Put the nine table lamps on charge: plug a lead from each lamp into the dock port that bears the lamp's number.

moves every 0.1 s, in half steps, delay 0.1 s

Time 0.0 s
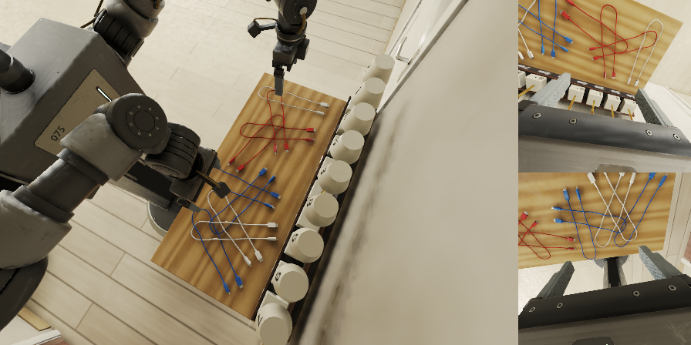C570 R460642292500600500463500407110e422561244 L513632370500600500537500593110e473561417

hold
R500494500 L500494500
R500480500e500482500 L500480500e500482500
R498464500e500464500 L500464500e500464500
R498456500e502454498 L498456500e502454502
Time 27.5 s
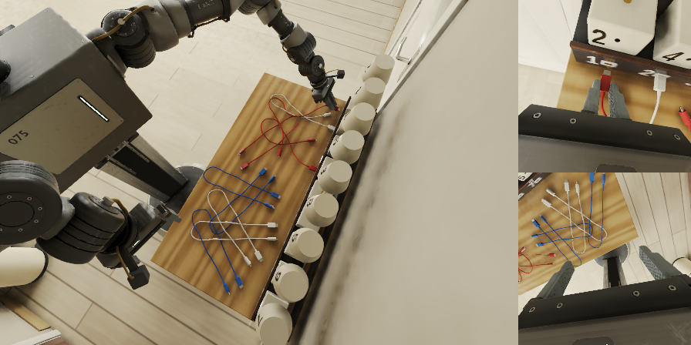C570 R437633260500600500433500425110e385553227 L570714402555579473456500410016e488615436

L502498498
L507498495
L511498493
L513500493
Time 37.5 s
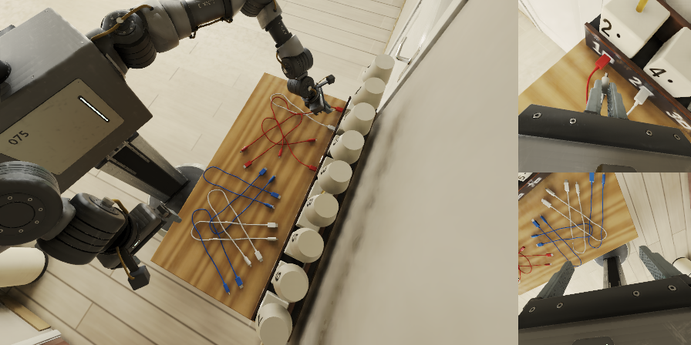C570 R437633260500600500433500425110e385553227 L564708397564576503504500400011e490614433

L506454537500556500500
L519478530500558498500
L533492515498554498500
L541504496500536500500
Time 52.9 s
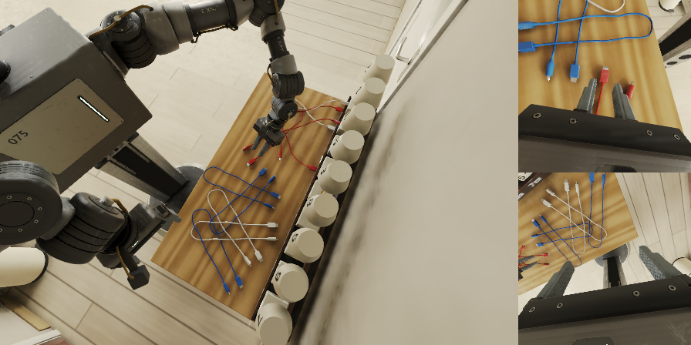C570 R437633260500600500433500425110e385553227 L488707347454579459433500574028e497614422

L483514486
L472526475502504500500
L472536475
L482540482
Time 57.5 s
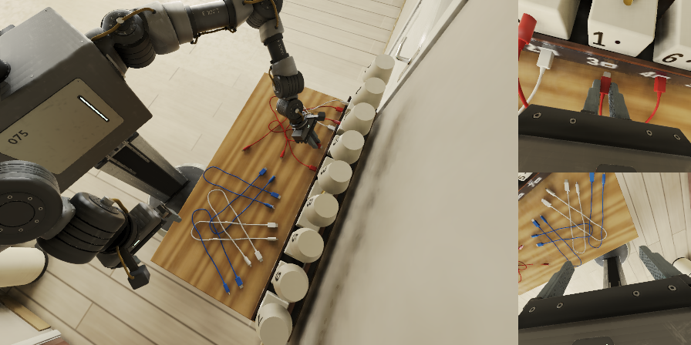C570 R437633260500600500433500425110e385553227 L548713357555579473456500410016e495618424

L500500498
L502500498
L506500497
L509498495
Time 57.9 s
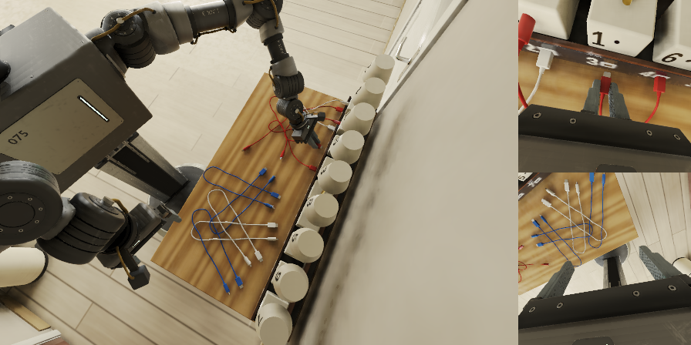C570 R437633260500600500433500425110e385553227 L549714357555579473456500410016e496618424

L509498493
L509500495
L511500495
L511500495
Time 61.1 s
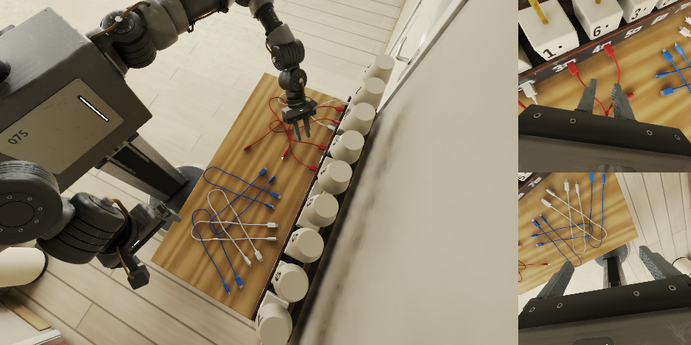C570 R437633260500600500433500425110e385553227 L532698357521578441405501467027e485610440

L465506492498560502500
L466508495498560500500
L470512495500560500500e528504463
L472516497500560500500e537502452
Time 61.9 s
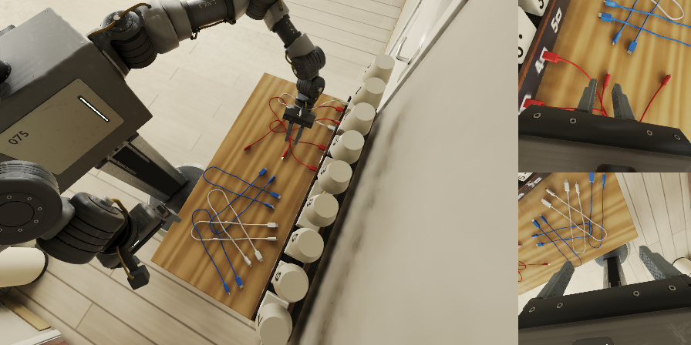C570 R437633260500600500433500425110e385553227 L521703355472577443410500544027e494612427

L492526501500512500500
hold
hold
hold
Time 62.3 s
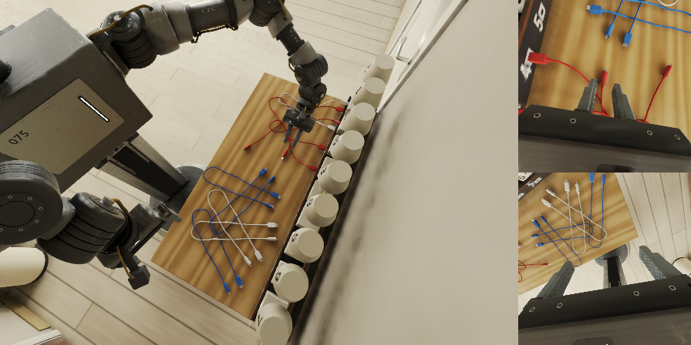C570 R437633260500600500433500425110e385553227 L519707355467577445414500551027e497614422

L489512485
L481526472
L481540470
L488542479
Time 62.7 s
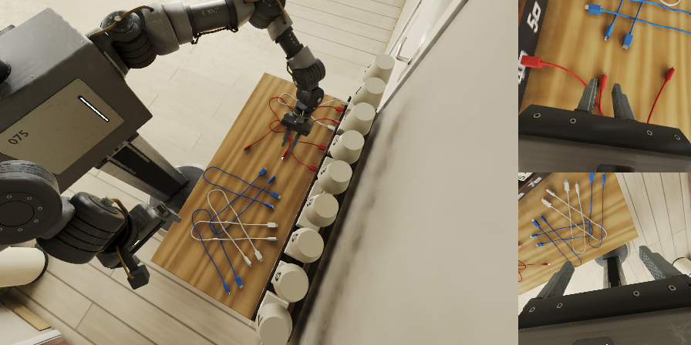C570 R437633260500600500433500425110e385553227 L517711352467577445414500551027e498615421

L493536489
L496528496
L498518500
L500510500
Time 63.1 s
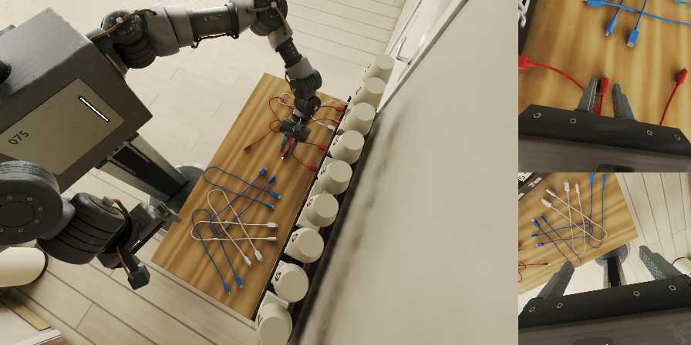C570 R437633260500600500433500425110e385553227 L516717350467577445414500551027e499619417

L500504500
hold
hold
L500500500500502500473
hold
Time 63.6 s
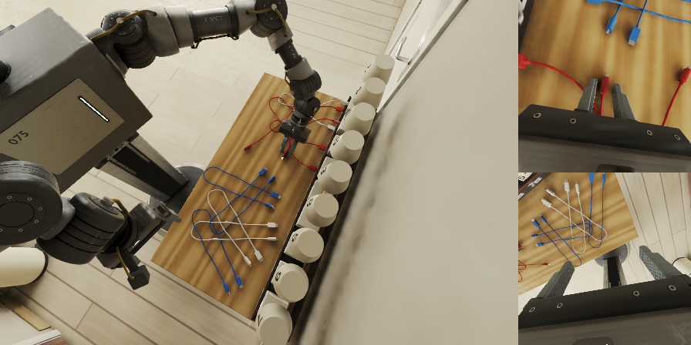C570 R437633260500600500433500425110e385553227 L516718350467577445414500551027e499620417

hold
hold
hold
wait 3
L500478500500498500500
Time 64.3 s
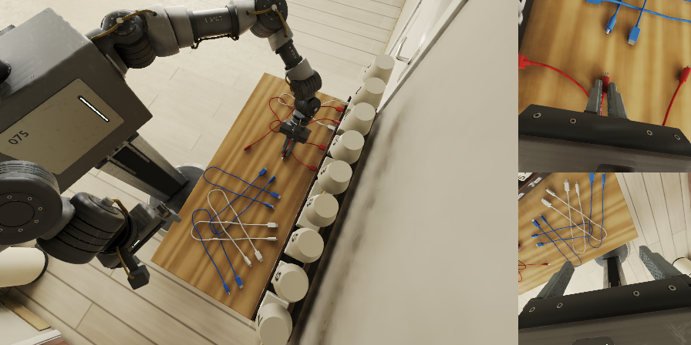C570 R437633260500600500433500425110e385553227 L516718350467577445415500552011e499620416

L502456500500492500500
L510436501500476500500
L518434502500460500500
L526440505500448500500
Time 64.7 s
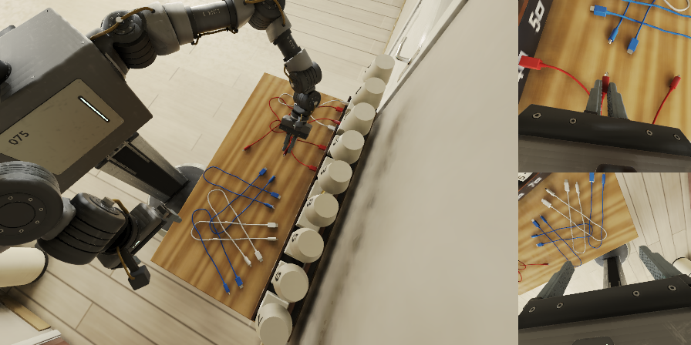C570 R437633260500600500433500425110e385553227 L518710350473577442409500542011e497616421

L529454507500444500500
L533468509500440500500
L535476510498440500500
L535482512498440498500
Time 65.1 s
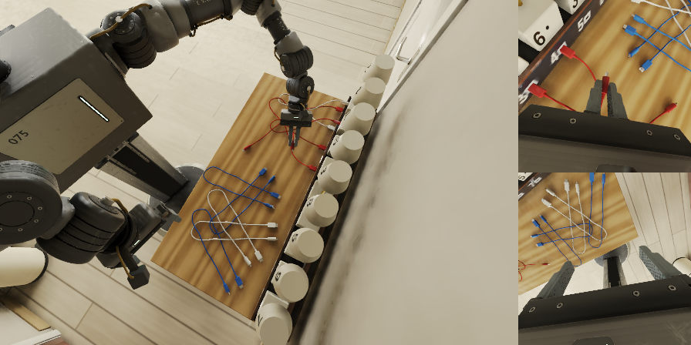C570 R437633260500600500433500425110e385553227 L524701352497577436400500505011e490613434

L537486514500440498500
L539490516500440500500
L541492516500440500500
L543494516500440500500
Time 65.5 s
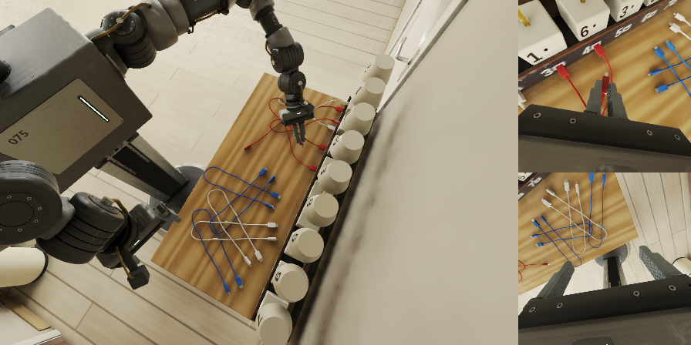C570 R437633260500600500433500425110e385553227 L531699354523577440407500464011e486611439

L543496514500442498500
L543498510500440498500
L543500508500440498500
L544504504500444500500e528504465
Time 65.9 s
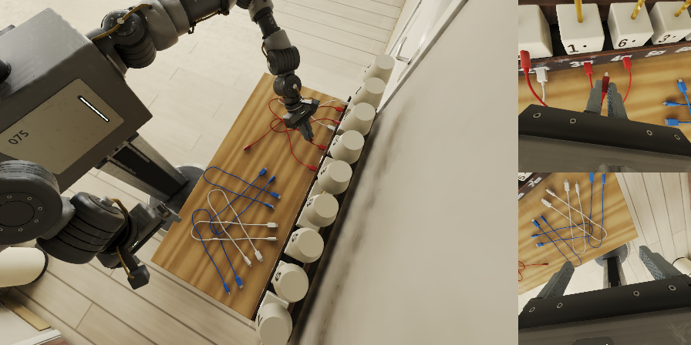C570 R437633260500600500433500425110e385553227 L540698357545577454429500430011e486612439

L544508500500450500500
L545510493500462500500
L539514490502476500500
L525510490
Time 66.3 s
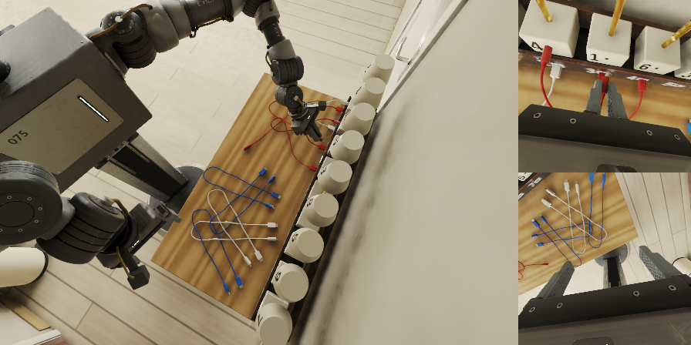C570 R437633260500600500433500425110e385553227 L548700357557577470453500412011e491613432

hold
hold
hold
hold
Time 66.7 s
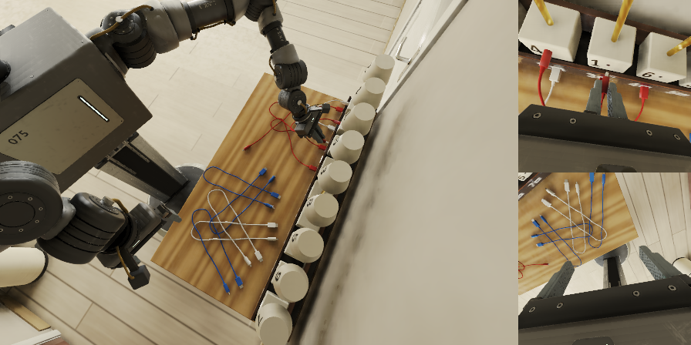C570 R437633260500600500433500425110e385553227 L551701356558577472456500410011e494614428

hold
L504500498500498500500
L508500497
L511498495
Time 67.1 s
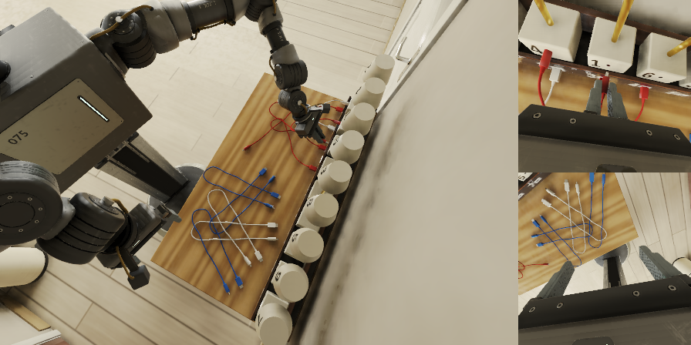C570 R437633260500600500433500425110e385553227 L551701356558577472456500410011e494614428

L511498495
L511500495
L511500495
L509500495
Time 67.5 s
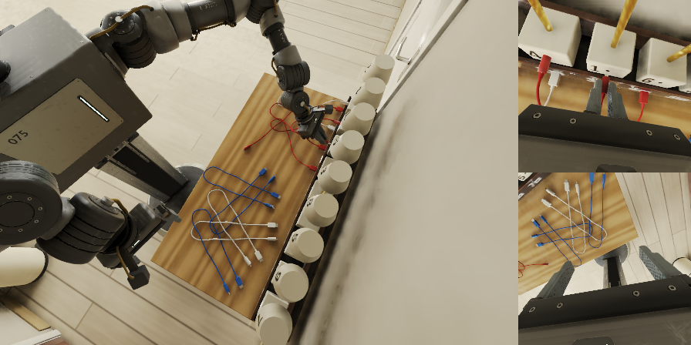C570 R437633260500600500433500425110e385553227 L553701355558577472456500410011e495614427

L509498495
L511498495
L513500495
L515500493498500498500
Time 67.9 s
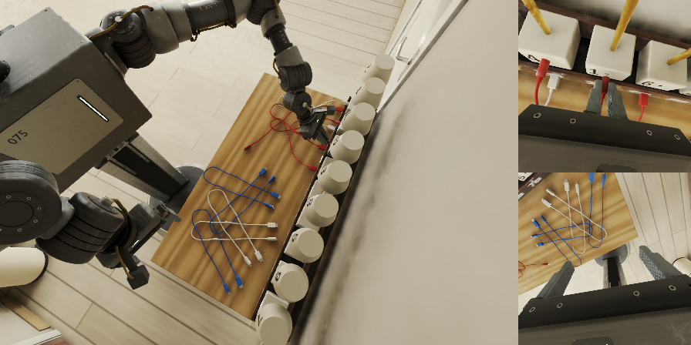C570 R437633260500600500433500425110e385553227 L555701354557577472456500410011e495614425

L515500493
L519500492
L519500492
hold
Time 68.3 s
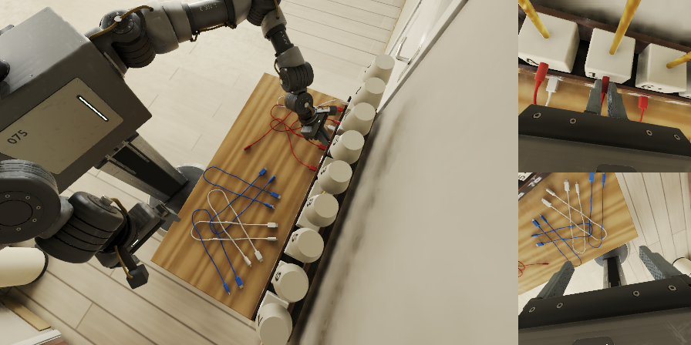C570 R436633260500600500433500425110e385553227 L556701354557577472456500410011e496615424

hold
hold
L508498497
L502498498498498498514
L500498500498500498511
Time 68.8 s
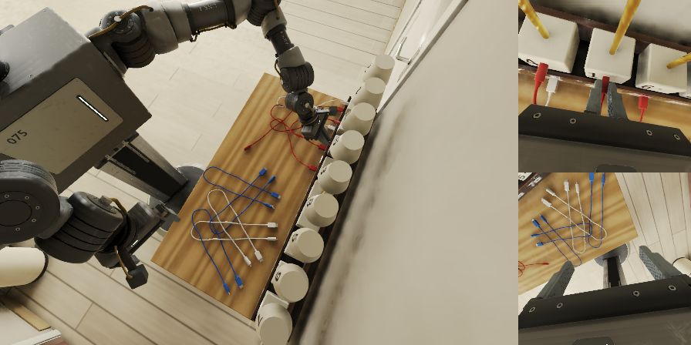C570 R436633260500600500433500425110e385553227 L556701354557577472456500410011e496615424

hold
hold
L496496504
L485484507
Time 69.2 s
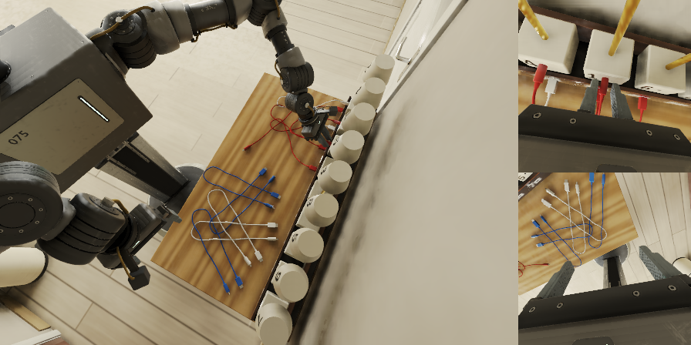C570 R437633260500600500433500425110e385553227 L556701353558577471456500410022e496615425

L469470507500498500500
L440454494
L416450477502498500503
L401460450502498502500
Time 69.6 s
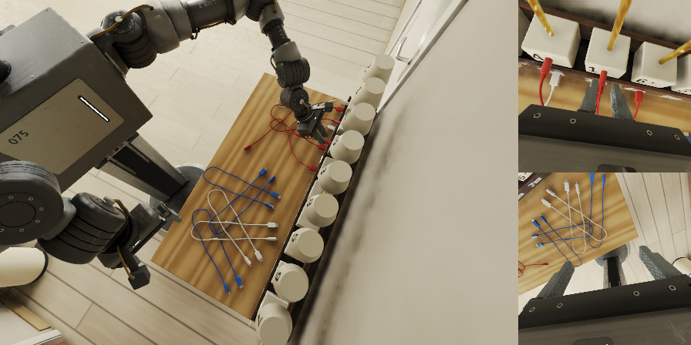C570 R437633260500600500433500425110e385553227 L550696354558576472457500410022e494613428

L397476427502498502507e534494441
L400492413e548498406
L405502408502498502500e555504373
L405508404e556506341
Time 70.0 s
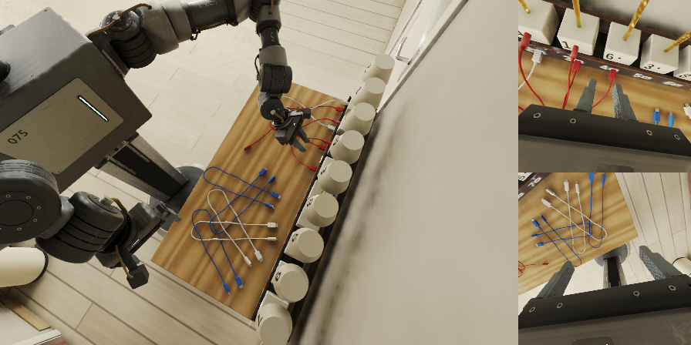C570 R437633260500600500433500425110e385553227 L531690342558577473458500409029e498611420

L406512400502498502500e550492300
L407520402e530468266
L411530407502496500500e504456243
L424546420502496500500e478468265
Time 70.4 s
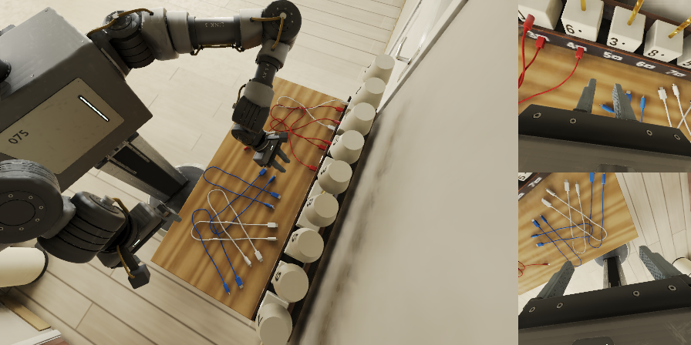C570 R437633260500600500433500425110e385553227 L512693323557578473458499409029e508610384

L438560435502496500500e466504316
L459564464
L480554484
L494534497
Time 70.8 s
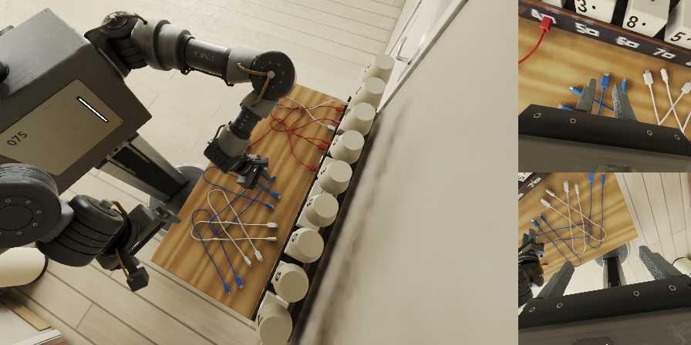C570 R436633259500600500433500425110e385553227 L500703310557578475460500408029e503609348

hold
L498500500
hold
hold
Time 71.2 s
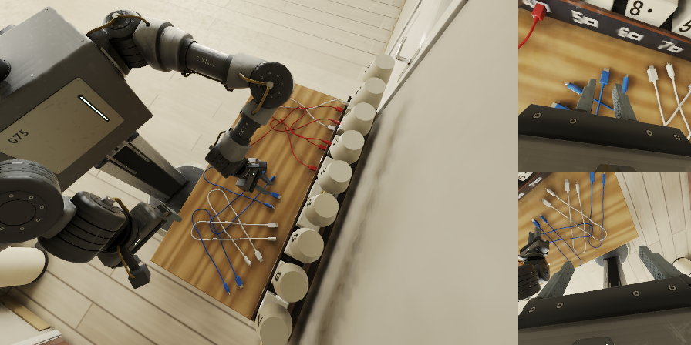C570 R437633260500600500433500425110e385553227 L499708310557578476460500408029e503613347

L515512491500502502500
L530526485500504502500e515522554
L533538487e514538560
L523542492e506542543
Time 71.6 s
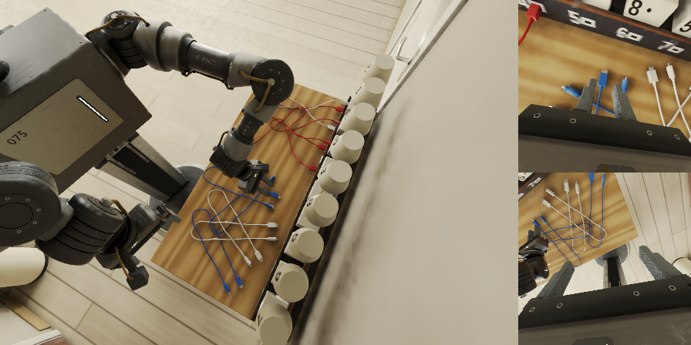C570 R437633260500600500433500425110e385553227 L501710308556579475459500409029e504615351

L511536495
L502528496
L500518500
L500510500
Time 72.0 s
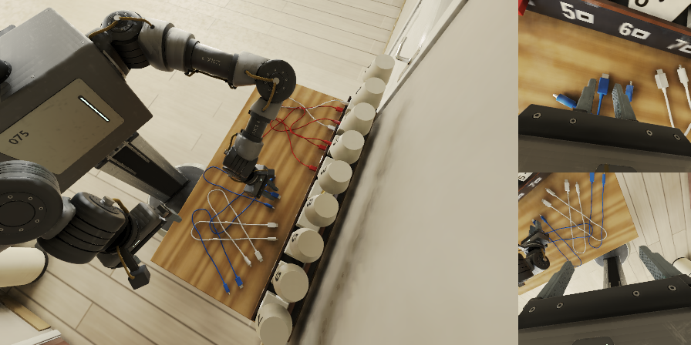C570 R437633260500600500433500425110e385553227 L505717307556579475459500409029e504621357

L500506500
hold
hold
L498498500500500500471
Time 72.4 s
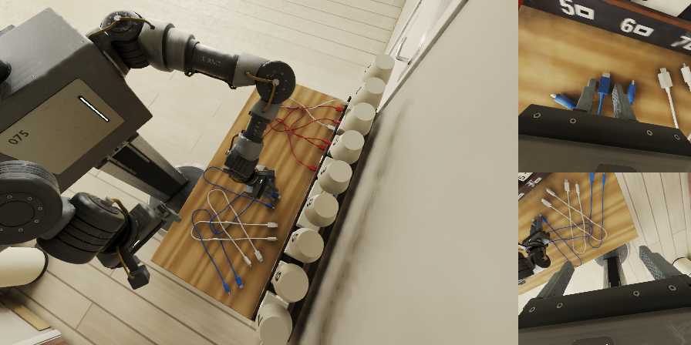C570 R437633260500600500433500425110e385553227 L505719307556579475459500409029e504622357

hold
hold
hold
hold
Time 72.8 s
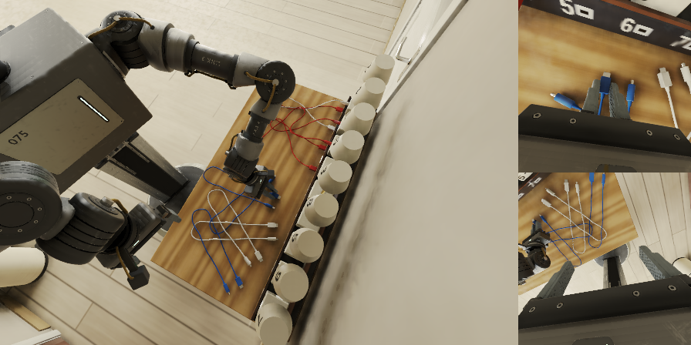C570 R437633260500600500433500425110e385553227 L504718307556579475459500409016e504622357

hold
hold
hold
L500484500
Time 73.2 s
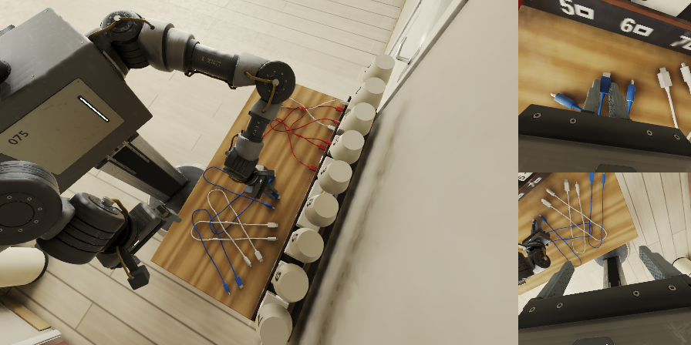C570 R437633260500600500433500425110e385553227 L505718307556579475459500409016e504622357

L500464498
L503436492
L504426480500502500500
L511442451
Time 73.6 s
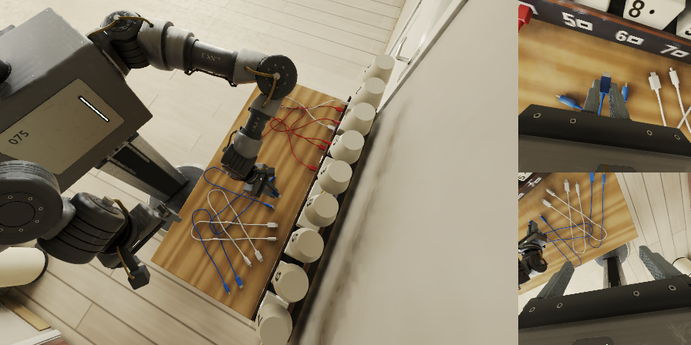C570 R437633260500600500433500425110e385553227 L505710306556579474458500409016e505618357

L522476426502504500500
L536516427e493504471
L544542444500504500500e495520489
L539546468
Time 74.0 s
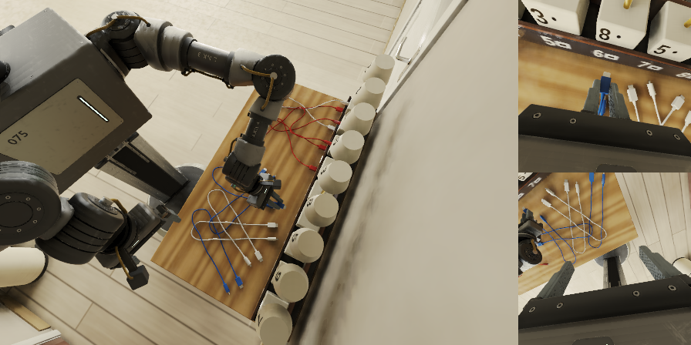C570 R437633260500600500433500425110e385553227 L510707293555579474457501410016e504614351

L530536483
L515518495
hold
hold
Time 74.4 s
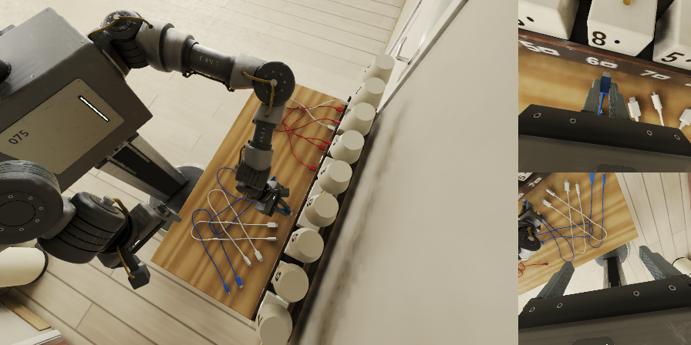C570 R437633260500600500433500425110e385553227 L515713290555579473456500410016e503618351

hold
L500500500
hold
L500500500
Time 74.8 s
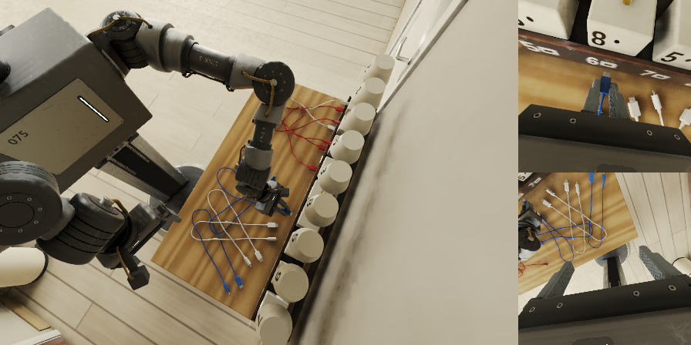C570 R437633260500600500433500425110e385553227 L515713290555579473456500410016e503618352

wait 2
L502500498
L506500497
L508500497
L509500495
